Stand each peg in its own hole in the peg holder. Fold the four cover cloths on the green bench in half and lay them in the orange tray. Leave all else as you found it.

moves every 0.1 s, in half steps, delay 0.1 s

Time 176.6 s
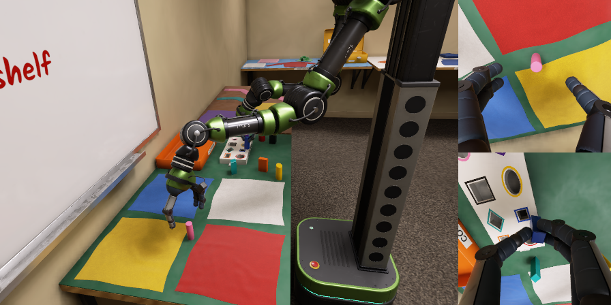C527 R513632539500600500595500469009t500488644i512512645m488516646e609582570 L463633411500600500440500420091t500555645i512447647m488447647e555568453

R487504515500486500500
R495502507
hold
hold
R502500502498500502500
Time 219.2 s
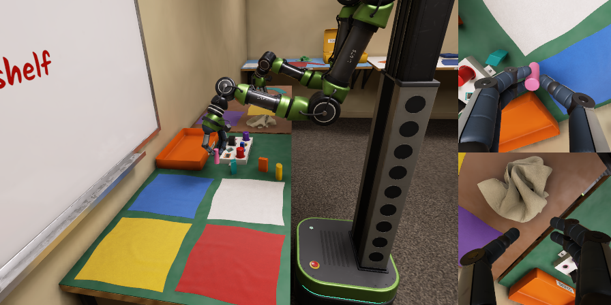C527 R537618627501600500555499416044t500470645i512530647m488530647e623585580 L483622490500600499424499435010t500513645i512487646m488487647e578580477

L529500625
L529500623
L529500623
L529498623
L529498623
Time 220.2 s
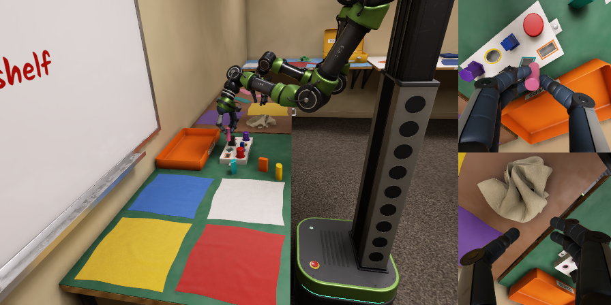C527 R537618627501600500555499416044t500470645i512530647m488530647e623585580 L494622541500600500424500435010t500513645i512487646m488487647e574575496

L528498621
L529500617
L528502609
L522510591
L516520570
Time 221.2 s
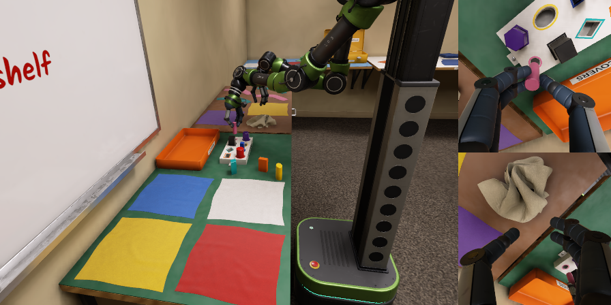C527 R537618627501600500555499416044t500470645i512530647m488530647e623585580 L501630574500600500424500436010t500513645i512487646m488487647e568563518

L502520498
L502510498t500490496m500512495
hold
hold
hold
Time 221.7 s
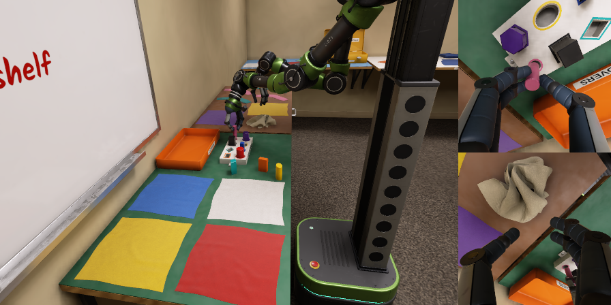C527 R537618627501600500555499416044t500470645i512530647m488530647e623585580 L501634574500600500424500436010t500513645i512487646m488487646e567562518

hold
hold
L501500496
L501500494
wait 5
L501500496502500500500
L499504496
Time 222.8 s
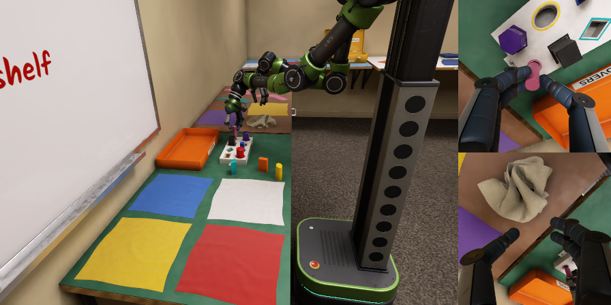C527 R537618627501600500555499416044t500470645i512530647m488530647e623585580 L501634573500600500424500436010t500513645i512487646m488487646e568562518

L497506495504500499500
L497508496506500499500
L497508496
L499510496
L502510498
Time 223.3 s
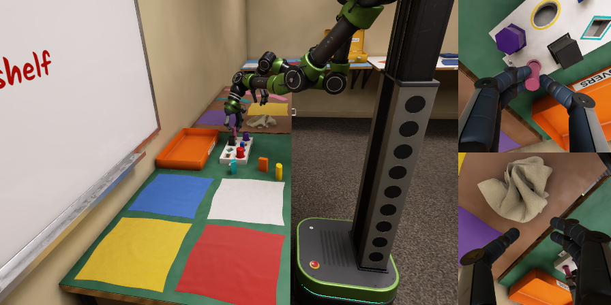C527 R537618627501600500555499416044t500470645i512530647m488530647e623585580 L500635573501600503424502436010t500513645i512487646m488487646e567563517

L502512498
L502512498
L502512498
L502512498
L502510498
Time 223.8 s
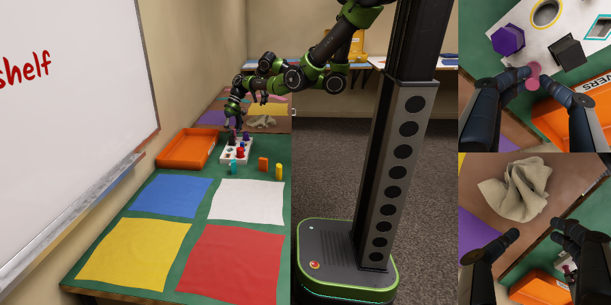C527 R537618627501600500555499416044t500470645i512530647m488530647e623585580 L500638573501600503424503436010t500513645i512487646m488487646e567562517

L502512498
L502510498
L502508498
L502508498
L502508498
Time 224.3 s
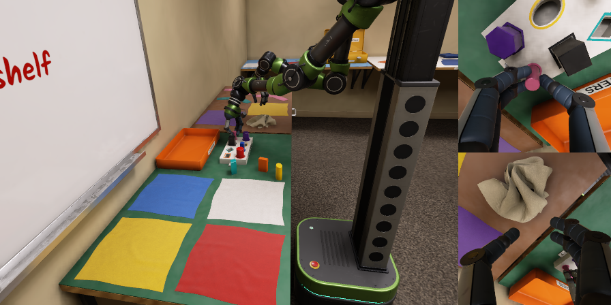C527 R537618627501600500555499416044t500470645i512530647m488530647e623585580 L500641573501600503424503436010t500513645i512487646m488487646e566562518

L502506498
L502506498
L503506495
L503508495
hold
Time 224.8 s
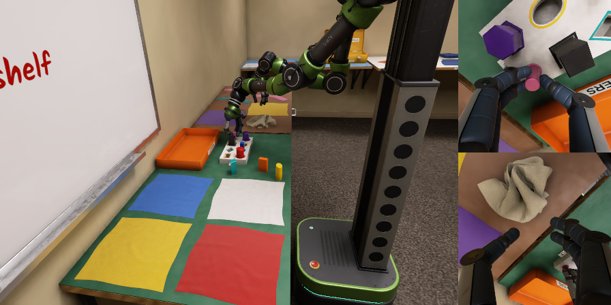C527 R537618627501600500555499416044t500470645i512530647m488530647e623585580 L500642573501600503424503436009t500513645i512487646m488487646e566561518

L502498498
hold
hold
hold
hold
hold
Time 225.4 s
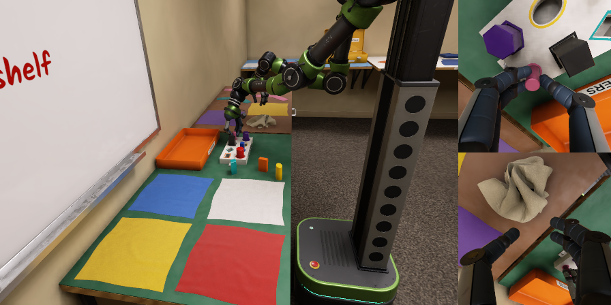C527 R537618627501600500555499416044t500470645i512530647m488530647e623585580 L500642573501600503424503436009t500514645i512487646m488487646e566561518

L503500495t500493498i500506498m500508497
Lt500498499i500502499m500502499
Lt500501500i500499500m500499500
Lt500502500i500498500m500498500
Lt500503500i500497500m500497500
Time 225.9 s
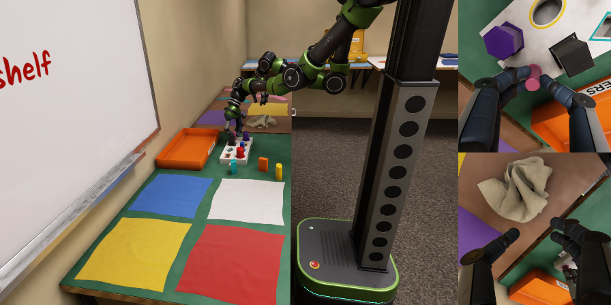C527 R537618627501600500555499416044t500470645i512530647m488530647e623585580 L500642573501600503424503436012t500515645i512486646m488486646e566561518

Lt500504500i500495500m500495500
Lt500509500i500491500m500491500
Lt500507500
Lm500495500
hold
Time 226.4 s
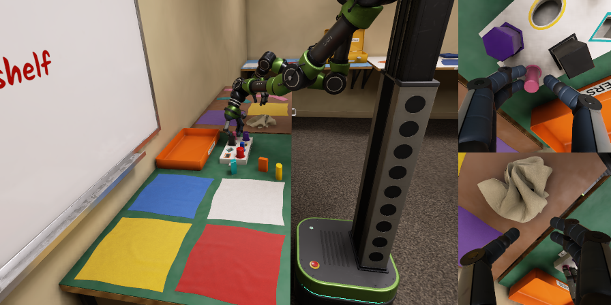C527 R537618627501600500555499416044t500470645i512530647m488530647e623585580 L500642573501600503424503436028t500523645i512478646m488478646e566561518

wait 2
L502492498
L502486498
L502474498
L502462498
L501454494502502500500
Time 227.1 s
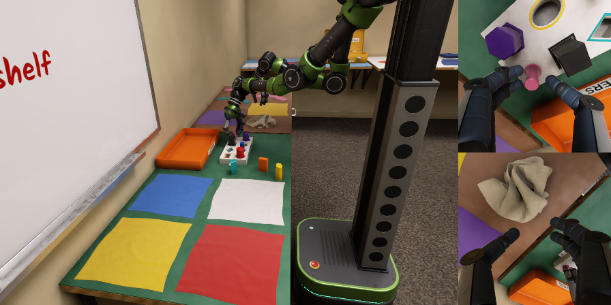C527 R537618627501600500555499416044t500470645i512530647m488530647e623585580 L500640573501600503424503436032t500524645i512476646m488476646e566562518

L501450485t500501500i500499500
L502456467500508500500
L500464449500512500500t500502500i500498500m500499500
L501480424498518500500
L498490407498522500500t500502500m500498500
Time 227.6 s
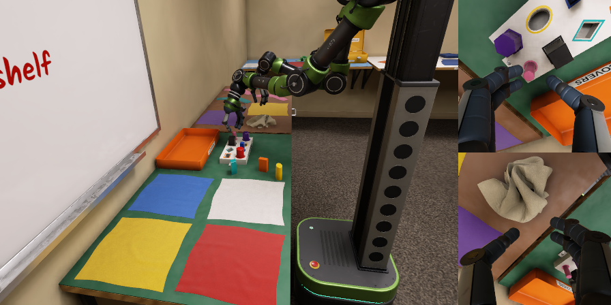C527 R537618627501600500555499416044t500470645i512530647m488530647e623585580 L500631569501600504421503438033t500525645i512475646m488476646e569567512

L499498394498526500500
L498500388498526500500t500502500i500498500m500498500
L500502388498528500500
L498502388498528502500t500502500i500498500m500498500
L498502388498528502500
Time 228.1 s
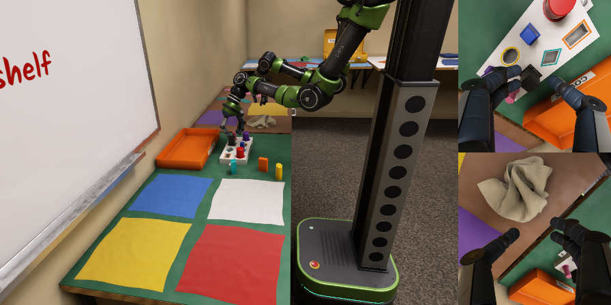C527 R537618627501600500555499416044t500470645i512530647m488530647e623585580 L499630548502600502412502453038t500528645i512473646m488473647e577577497

L498502386498528502500t500502500i500498500m500498500
L500502386498528500500
L500504386498528500500t500502500i500498500m500498500
L498504388500528502500
L498502390500526502500m500498500
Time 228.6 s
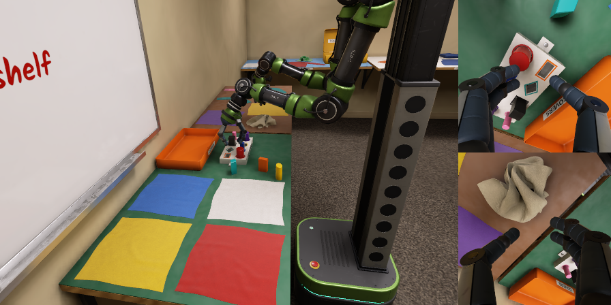C527 R537618627501600500555499416044t500470645i512530647m488530647e623585580 L499631525501600501404502472043t500530645i512471646m488471647e587582482

L498502396500524502500i500499500
L500502408498522502500
L500502431498518500500
L500500451498512500500
hold
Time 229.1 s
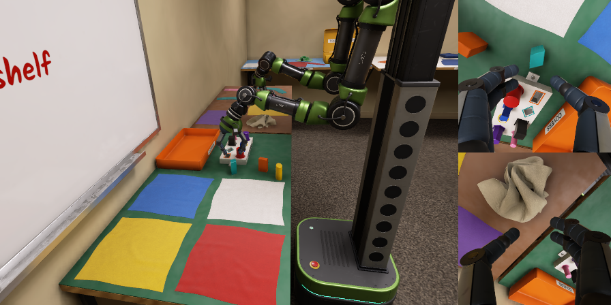C527 R537618627501600500555499416044t500470645i512530647m488530647e623585580 L498632505501600501401501489045t500531645i512470646m488469647e595584474

L502498487
hold
hold
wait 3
L502500502
hold
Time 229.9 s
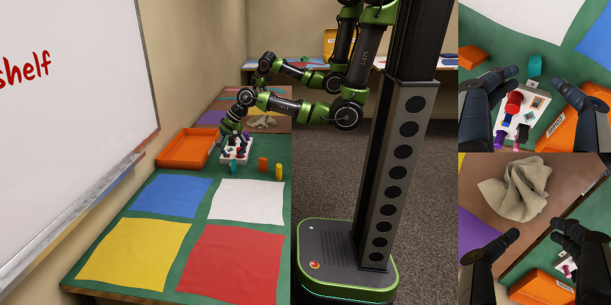C527 R537618627501600500555499416044t500470645i512530647m488530647e623585580 L498632502501600500400501491045t500531645i512470646m488469647e596584474

hold
hold
L500506500500498502500
L500514502500496502500m500501500
L501528504500494502500t500497500i500503500m500503500
L499538504500492500500t500499500i500502500m500502500
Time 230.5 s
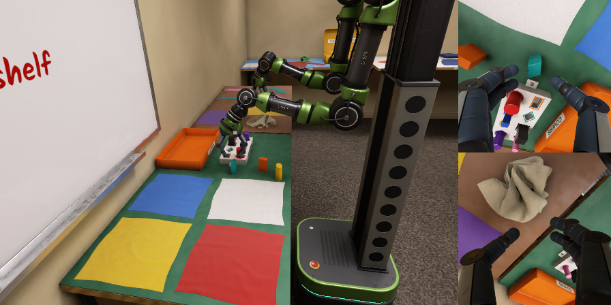C527 R537618627501600500555499416044t500470645i512530647m488530647e623585580 L498633502500600500401500490045t500531645i512470646m488470647e596584474

L499544504t500497500i500503500m500503500
L500542502t500500501i500500501m500501500
L502534502500498502500i500499500m500499500
L502524500t500501500i500499500m500499500
hold
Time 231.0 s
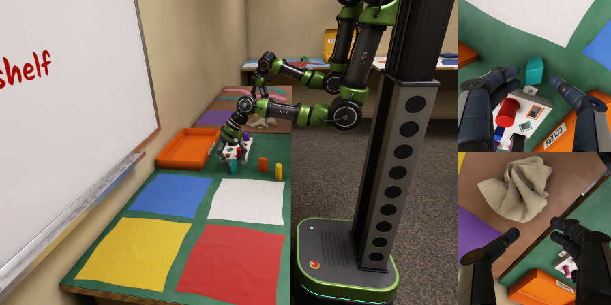C527 R537618627501600500555499416044t500470645i512530647m488530647e623585580 L498641503500600500401500487041t500530646i512471647m488472647e596584474

hold
hold
L502500500
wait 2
Lt500495500i500505500m500505500
hold
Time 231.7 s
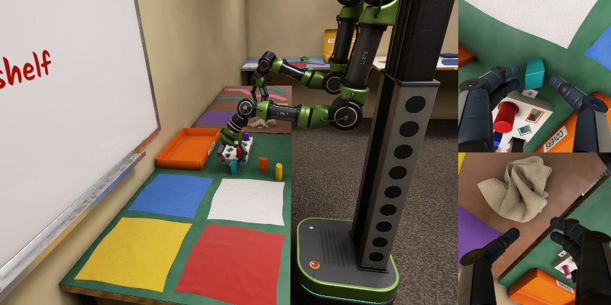C527 R537618627501600500555499416044t500470645i512530647m488530647e623585580 L498643503500600500401500486040t500529645i512472647m488472647e596584474

Lt500495500i500505500m500505500
Lt500495500i500505500m500505500
Lt500495500i500505500m500505500
Lt500495500i500505500m500505500
Lt500495500i500505500m500505500
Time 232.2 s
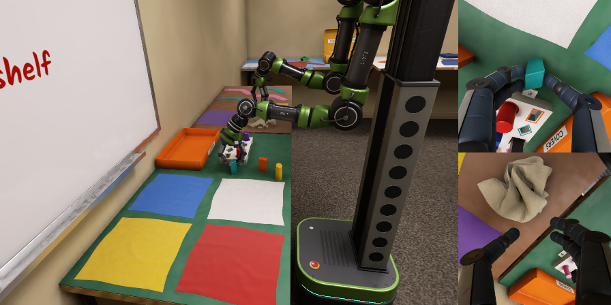C527 R537618627501600500555499416044t500470645i512530647m488530647e623585580 L498643503500600500401500486026t500522645i512479647m488479647e596584474

Lt500495500i500505500m500505500
Lt500501500i500505500m500502500
Lt500497499i500503499m500503499
Lt500491496i500506497m500507497
Lt500484494i500509496m500511496
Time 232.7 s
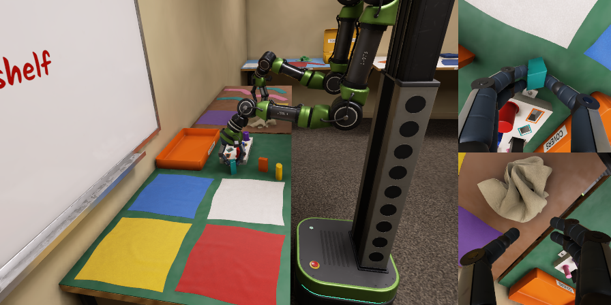C527 R537618627501600500555499416044t500470645i512530647m488530647e623585580 L498643503500600500401500486020t500520646i512483647m488482647e596584474

Li500510496
Li500511496m500511496
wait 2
L502492498
L502484498
L500468500
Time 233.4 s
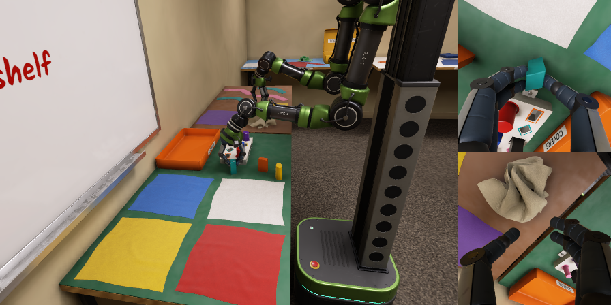C527 R537618627501600500555499416044t500470645i512530647m488530647e623585580 L498642503500600500401500486018t500518645i512483646m488483646e596584474

L499458504
L493452516500496498500
L485454529500494498500
L475464548500488498500
L466476566500486500500
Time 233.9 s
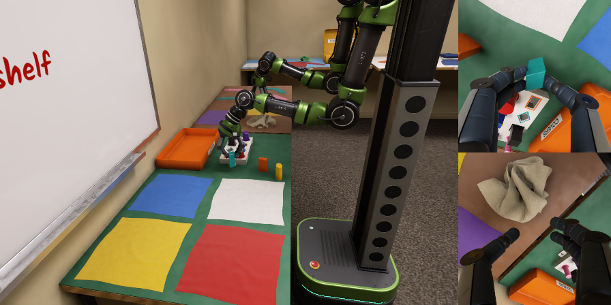C527 R537618627501600500555499416044t500470645i512530647m488530647e623585580 L496634506500600500401500484018t500518645i512483646m488483646e594584475

L465488582500482500500
L471494591500482500500
L487496598500482500500
L500498602500482500500
L513498604500482500500
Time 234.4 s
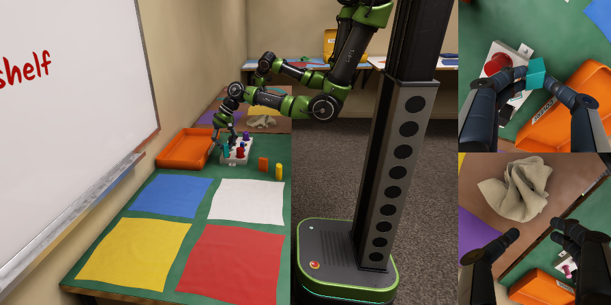C527 R537618627501600500555499416044t500470645i512530647m488530647e623585580 L490632523501600500404501472018t500518645i512483646m488483646e582581483

L516500601500482502500
L518502590500484502500
L517504574500488500500
L512504551500492500500
L508504529502494500500
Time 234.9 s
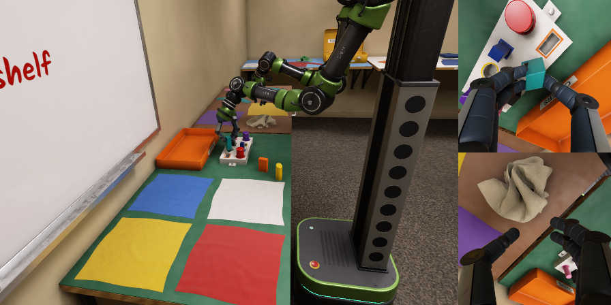C527 R537618627501600500555499416044t500470645i512530647m488530647e623585580 L493633542500600499408500461018t500518645i512483646m488483646e577577494

hold
hold
hold
hold
hold
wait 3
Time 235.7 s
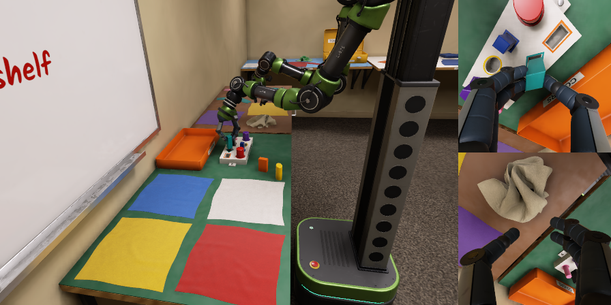C527 R537618627501600500555499416044t500470645i512530647m488530647e623585580 L494634545500600500409500460018t500518645i512483646m488483646e576576496

hold
L502500498
L502504498
L502506498500502500500
L502508498
L504508497502502502500
L504510497
L504512497
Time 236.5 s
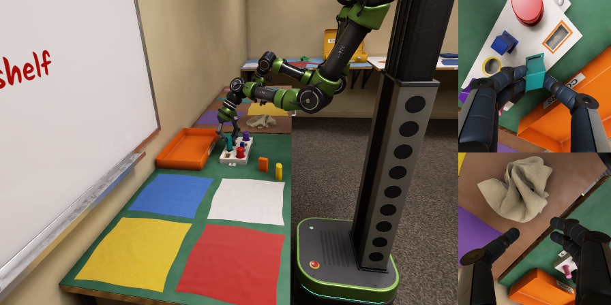C527 R537618627501600500555499416044t500470645i512530647m488530647e623585580 L494635545500600500408500460018t500518645i512483646m488483646e576576496

L502512498
L502512498
L502512500
L502512500
L502516498
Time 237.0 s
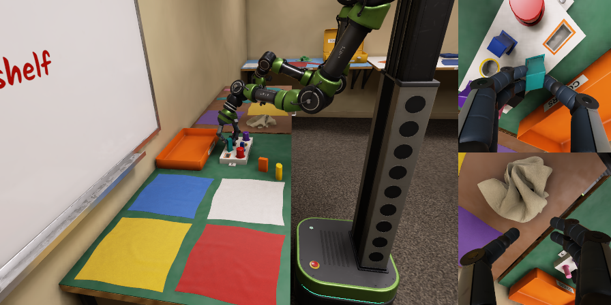C527 R537618627501600500555499416044t500470645i512530647m488530647e623585580 L494637545500600501408500461018t500518645i512483646m488483646e576576495

L502512498
L502510498
L502510498
L502508498
L502508498
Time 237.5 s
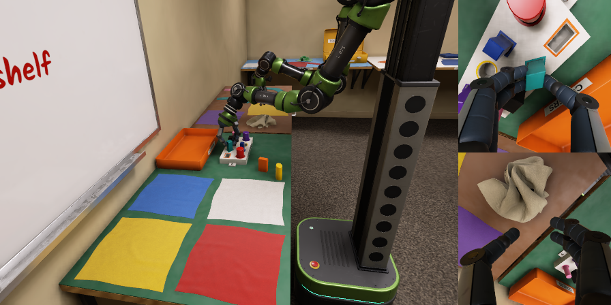C527 R537618627501600500555499416044t500470645i512530647m488530647e623585580 L494640545500600501408500460018t500518645i512483646m488483646e576576495

L502506498
L502508498
L502506498
L502506498
L502506498
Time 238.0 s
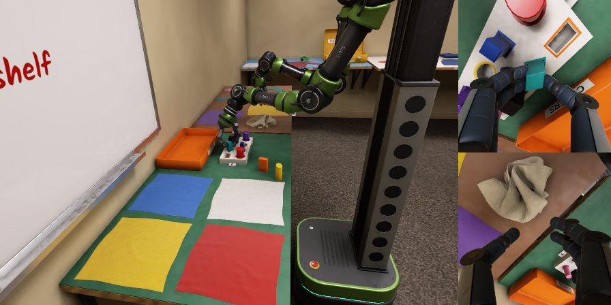C527 R537618627501600500555499416044t500470645i512530647m488530647e623585580 L494642545500600501408500461018t500517645i512483646m488483646e576576496

L502498498
hold
hold
L502500498
hold
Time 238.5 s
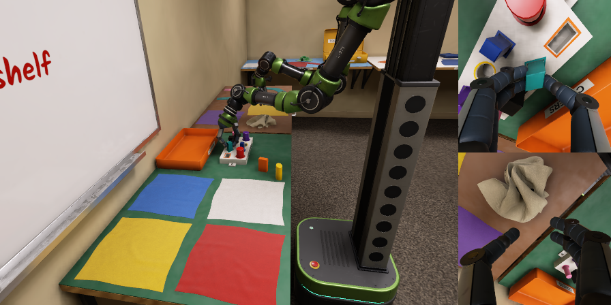C527 R537618627501600500555499416044t500470645i512530647m488530647e623585580 L494642545500600501408500461018t500517645i512483646m488483646e576576496

hold
Lt500490497i500509497m500509497
Lt500496499i500503499m500504499
Lt500501500i500499500m500499500
Lt500502500i500498500m500498500
Lt500503500i500497500m500497500
Lt500504500i500496500m500496500
Lt500505500i500495500m500495500
hold
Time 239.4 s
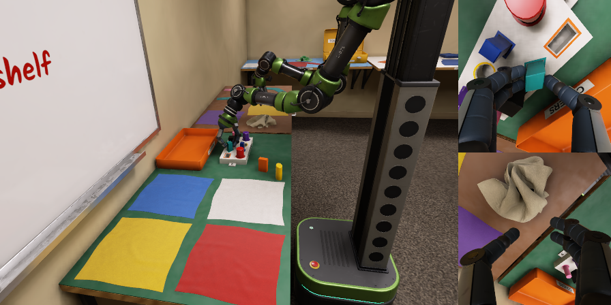C527 R537618627501600500555499416044t500470645i512530647m488530647e623585580 L494642545500600501408500461027t500522645i512478646m488479647e576576495

Lt500503500
hold
Lm500499500
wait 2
L502492498
L502486498
L502474498
L502464498
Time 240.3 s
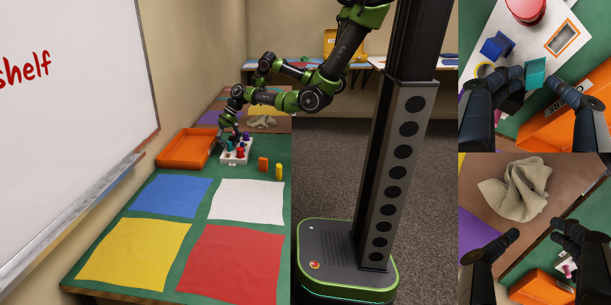C527 R537618627501600500555499416044t500470645i512530647m488530647e623585580 L494641545500600501408500461034t500526645i512475646m488475647e576576495

L505454495500498500500
L510450490500496498500t500501500i500499500
L524456475500490498500
L535466458500482500500m500499500
L551480439500472500500
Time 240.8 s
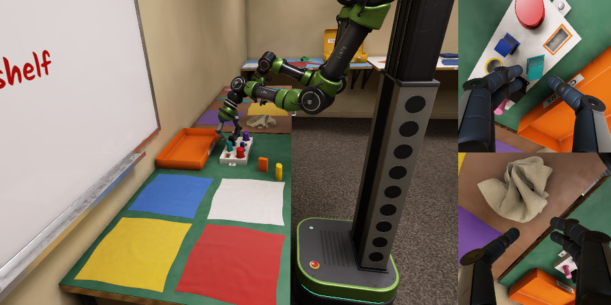C527 R537618627501600500555499416044t500470645i512530647m488530647e623585580 L495633544500600501409500459035t500526645i512475646m488475647e577577494

L562490424500464500500t500501500i500499500
L571498416498460498500m500499500
L576502411498460498500i500499500m500499500
L576504411498460498500i500499500
L576504411498458498500t500501500i500499500m500499500
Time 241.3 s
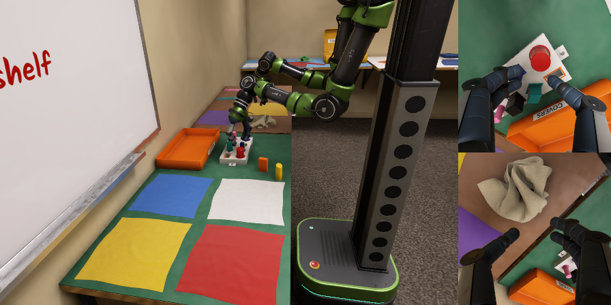C527 R537618627501600500555499416044t500470645i512530647m488530647e623585580 L507630529500600501421500438037t500527645i512474646m488474647e588582485

L576504411500458498500i500499500
L575502414500458498500t500501500i500499500m500499500
L569502419500462498500
L561502429498466498500
L548502444498474498500
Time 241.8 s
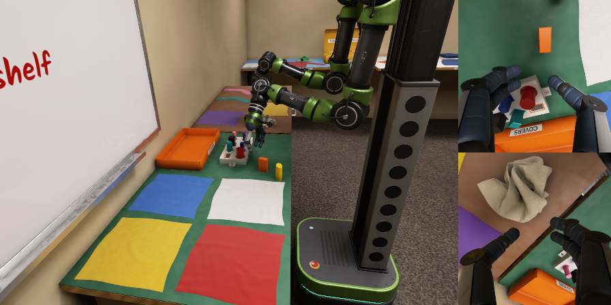C527 R537618627501600500555499416044t500470645i512530647m488530647e623585580 L522631511500600501443501418039t500528645i512473647m488473647e601585473

L533502461498482500500
L518500478
hold
L504500497
hold
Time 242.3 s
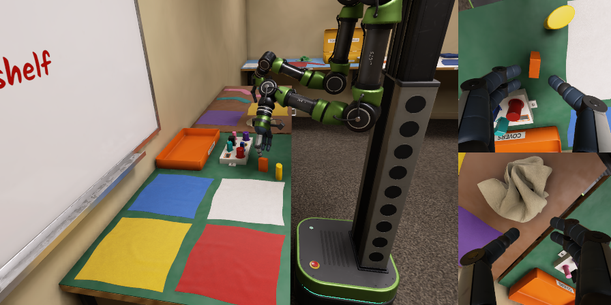C527 R537618627501600500555499416044t500470645i512530647m488530647e623585580 L529631503500600500453500411039t500528645i512473647m488473647e607585469

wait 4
L502500500
hold
hold
L502504500
L504510499i500501500m500501500
L504520499i500501500m500501500
L504528499
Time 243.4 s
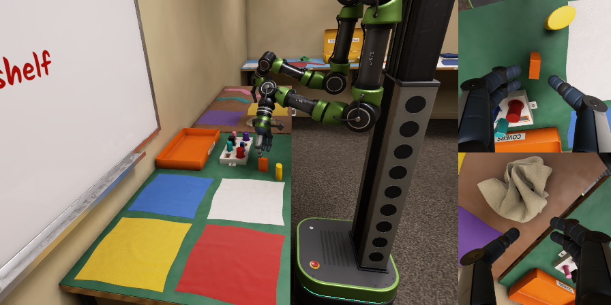C527 R537618627501600500555499416044t500470645i512530647m488530647e623585580 L529632503500600500453500411039t500528645i512473647m488473647e607585469

L502534500t500499500
L502536500t500501500
L502534500t500497499i500503499m500503499
L504532497t500501500i500500501m500501500
L502524498t500497500i500502500m500503500
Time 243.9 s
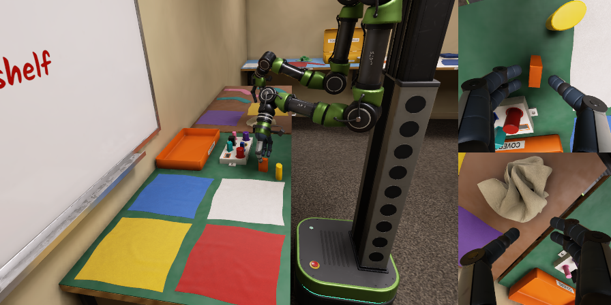C527 R537618627501600500555499416044t500470645i512530647m488530647e623585580 L529639503500600500453500411037t500528645i512474646m488474647e608585469

L502518498t500500501i500499501m500499501
Lm500499500
Li500499500
hold
hold
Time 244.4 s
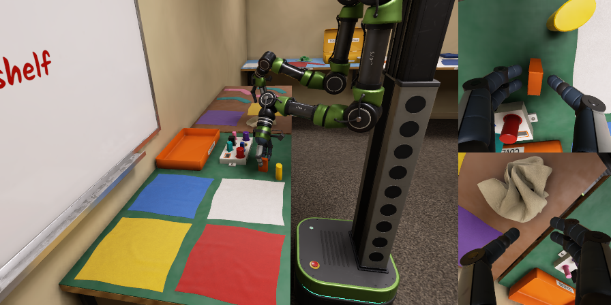C527 R537618627501600500555499416044t500470645i512530647m488530647e623585580 L529643503500600500453500412037t500527646i512474647m488474647e608585469

Lt500495500i500506500m500505500
hold
Lt500495500m500505500
Lt500495500i500506500m500505500
Lt500495500i500506500m500505500
Lt500495500i500506500m500505500
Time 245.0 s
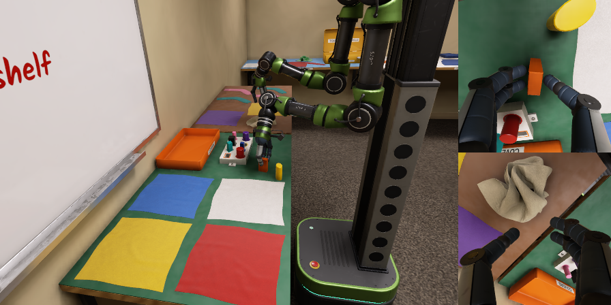C527 R537618627501600500555499416044t500470645i512530647m488530647e623585580 L529643503500600500453500412023t500521646i512481647m488480647e608585469

Lt500495500i500506500m500505500
Lt500495500i500506500m500505500
Lt500500499i500501500m500502500
L502500500t500494497i500505497m500504498
Lt500488495i500509496m500508497
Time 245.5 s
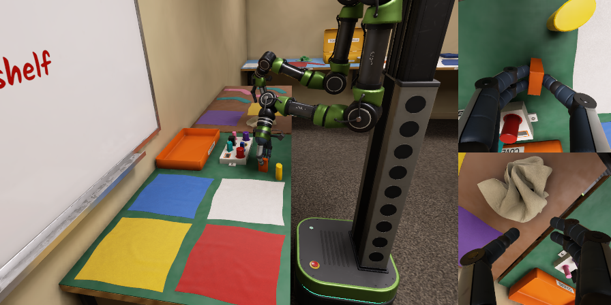C527 R537618627501600500555499416044t500470645i512530647m488530647e623585580 L529643503500600500453500412016t500518646i512485648m488485647e608585469

Lt500484493i500513494m500511495
Lt500485494i500512495
hold
hold
L502492500
L502482500
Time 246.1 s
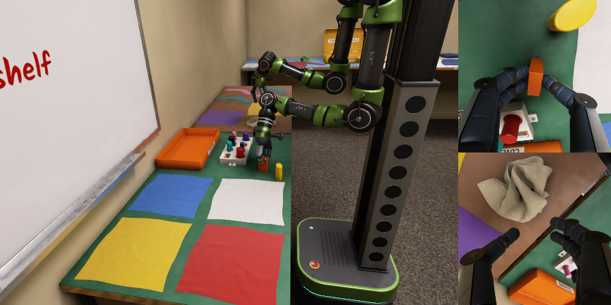C527 R537618627501600500555499416044t500470645i512530647m488530647e623585580 L529643503500600500453500412013t500516645i512486647m488485646e608585469

L500466500500502500500
L496454499500504500500
L486450501500512500500
L474454503500520500500
L458468506500530500500
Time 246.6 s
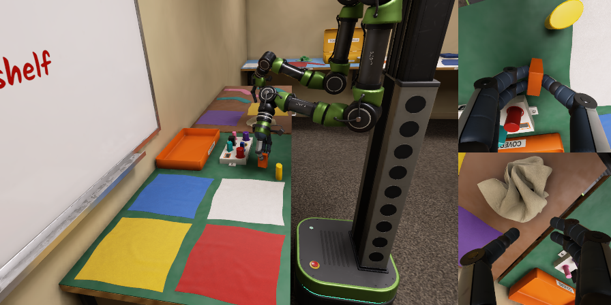C527 R537618627501600500555499416044t500470645i512530647m488530647e623585580 L529636503500600500451500413013t500516645i512486647m488485646e607585469

L447480509500538500500
L439492510500544500500
L435496511500546500500
L433498511500548502500
L433498511500548502500
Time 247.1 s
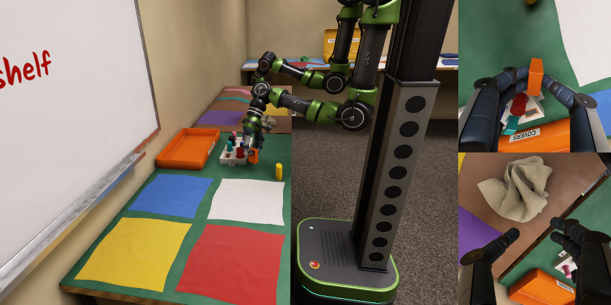C527 R537618627501600500555499416044t500470645i512530647m488530647e623585580 L518632505501600500430501428013t500516645i512486647m488485646e602585472

L433498511500548502500
L435498513500548502500
L436498517502548502500
L437498523502548502500
L438498527500548502500
